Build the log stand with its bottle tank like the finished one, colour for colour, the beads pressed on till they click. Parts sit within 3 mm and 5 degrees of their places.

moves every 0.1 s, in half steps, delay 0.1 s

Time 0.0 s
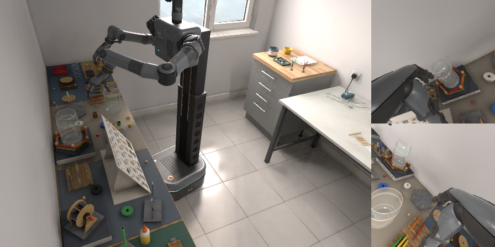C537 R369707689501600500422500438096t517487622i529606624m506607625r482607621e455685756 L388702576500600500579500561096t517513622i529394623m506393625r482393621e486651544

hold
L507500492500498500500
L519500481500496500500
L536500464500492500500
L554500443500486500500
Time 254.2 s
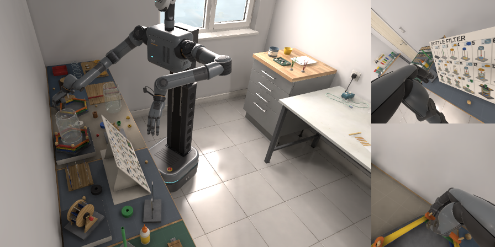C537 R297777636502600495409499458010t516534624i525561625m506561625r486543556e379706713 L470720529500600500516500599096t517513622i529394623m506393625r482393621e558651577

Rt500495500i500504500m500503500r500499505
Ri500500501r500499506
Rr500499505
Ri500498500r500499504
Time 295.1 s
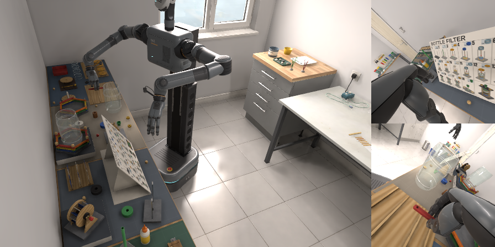C537 R345765694500600499547500412004t517536623i524557625m506557624r486543556e393679766 L470720529500600500516500599096t517513622i529394623m506393625r482393621e558650577

R490500472503464499500
R488500471501462498500
R486500470500462500500
R486500470500462500500
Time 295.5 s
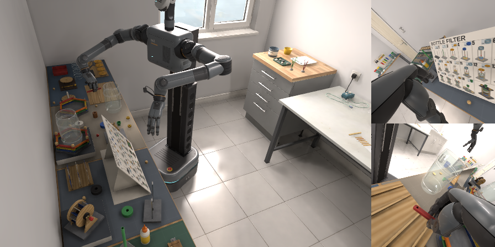C537 R343765687500600500570500429004t517536623i524557625m506557624r486543556e385683757 L470720529500600500516500599096t517513622i529394623m506393625r482393621e558650577

R488500471500464500500
R489500469500464500500
R489498469502462501500
R487498468502462501500e471510446
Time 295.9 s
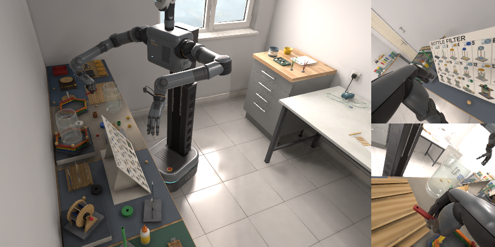C537 R340765681500600500587500451004t517536623i524557625m506557624r486543556e379688746 L470720529500600500516500599096t517513622i529394623m506393625r482393621e558650577

R487500468500462500500e471502446
R488500471500466500500
R492498483500480500500
hold
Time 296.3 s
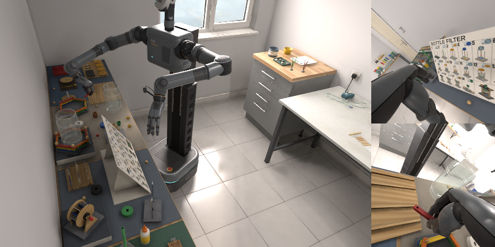C537 R337765674500600500597500476004t517536623i524557625m506557624r486543556e373690734 L470720529500600500516500599096t517513622i529394623m506393625r482393621e558651577

R502500501
R502500501500500500500
R499500497500496500500
R494500487500484500500
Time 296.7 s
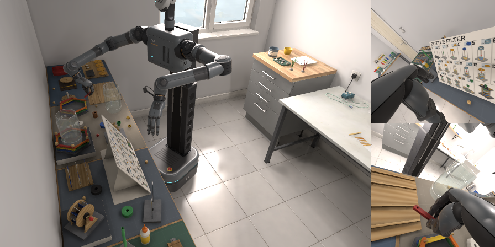C537 R337765674500600500597500477004t517536623i524557625m506557624r486543556e373690733 L470720530500600500516500599096t517513622i529394623m506393625r482393621e558651577

R490500475502470501500
R487500468502464501500
R487500468500462500500
R489500469500462500500
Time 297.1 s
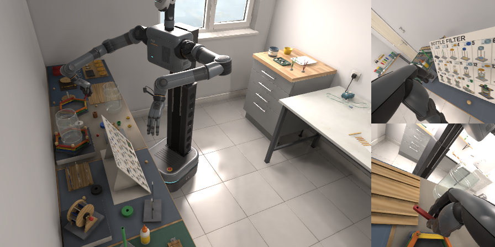C537 R335765669500600500600500499004t517536623i524557625m506557624r486543556e371691725 L470720529500600500516500599096t517513622i529394623m506393625r482393621e558651577

R488500471502462501500
R488500471502464501500
R488504471500466500500
R492512478500474500500
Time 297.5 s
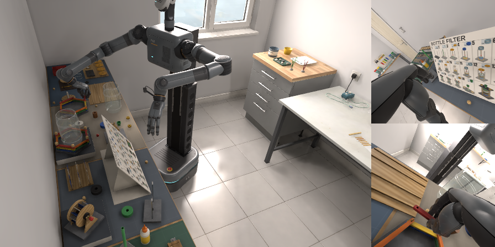C537 R332765662500600500596500527004t517536623i524557625m506557624r486543556e369692712 L470720529500600500516500599096t517513622i529394623m506393625r482393621e558651577

R496518488502484501500
R499514497
hold
hold
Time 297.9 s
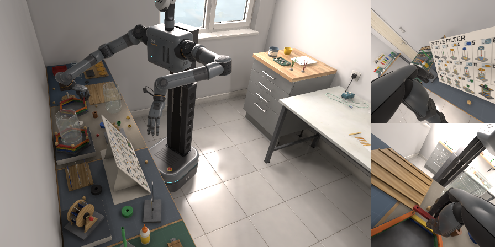C537 R331768660500600501593500537004t517536623i524557625m506557624r486543556e369693704 L470720529500600500516500599096t517513622i529394623m506393625r482393621e558651577

hold
R501504498
R503510499
R504512500498500499500
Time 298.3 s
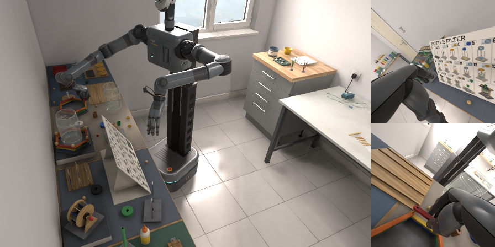C537 R332768660500600501593500537004t517536623i524557625m506557624r486543556e369693704 L470720529500600500516500599096t517513622i529394623m506393625r482393621e558651577

R506510502
R504506500
R502502501500502500500
R500500500
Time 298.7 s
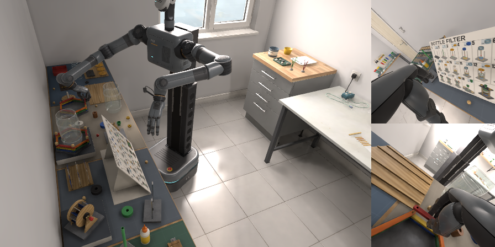C537 R332770660500600500593500537004t517536623i524557625m506557624r486543556e370694704 L470720529500600500516500599096t517513622i529394623m506393625r482393621e558651577

Rt507535483
hold
R500502500502498501500
R500506500
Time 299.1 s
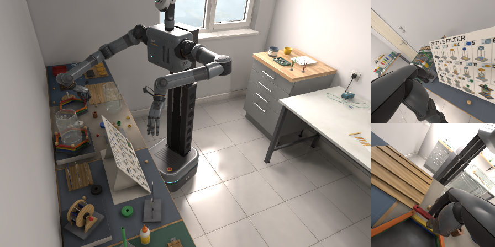C537 R332770660500600500593500536004t517536623i524557625m506557624r486543556e370694704 L470720529500600500516500599096t517513622i529394623m506393625r482393621e558651577

R500508500
R500508500
R500510500
R502512501
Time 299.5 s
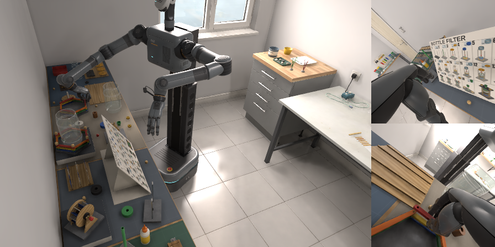C537 R332772660500600501593500537004t517536623i524557625m506557624r486543556e370694703 L470720529500600500516500599096t517513622i529394623m506393625r482393621e558651577

R502512501
R502510501
R500508500
R499508502
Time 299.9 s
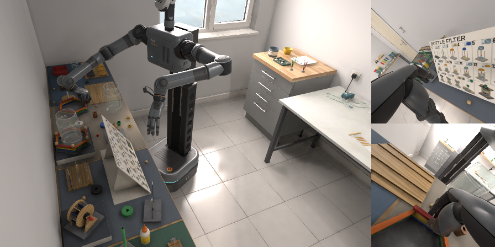C537 R332774660500600501593500537005t517536623i524557625m506557624r486543556e371695702 L470720529500600500516500599096t517513622i529394623m506393625r482393621e558651577

hold
R502502501
hold
hold
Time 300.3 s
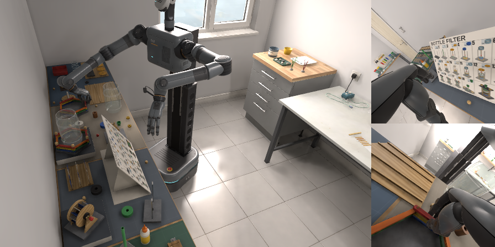C537 R332775660500600501593500537005t517536623i524557625m506557624r486543556e371695701 L470720529500600500516500599096t517513622i529394623m506393625r482393621e558651577

Rt505528488i499484493m500488494
Rt502510497i500494498m500496498
Rt500499500i500501500m500501500
Rt500499500
Rt500499500i500502500m500502500
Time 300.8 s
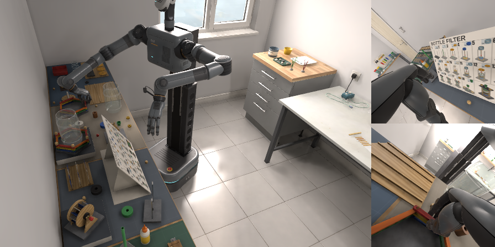C537 R333775660500600501593500537007t517534624i524558625m506558624r486543556e371695701 L470720529500600500516500599096t517513622i529394623m506393625r482393621e558651577

Rt500499500i500502500m500502500
Rt500496500i501506500m500506500r500499502
Rt500490499i501510500m500510500r500498505
Rt500492500m500508500r500497506
